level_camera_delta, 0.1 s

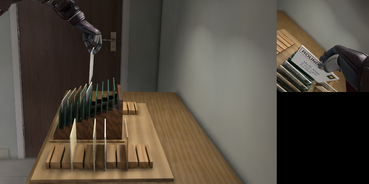R -165 188 1252, 3 100 -2, 99 -3 11, 0, tips 12 34 104, 20 45 105, 5 45 105, -8 35 47, -18 35 42. Base. Camera 521, 1 26 96, 100 -4 0

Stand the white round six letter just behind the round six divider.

R505523518500500499500t501511496i499495498m500494497r500501499l500500500
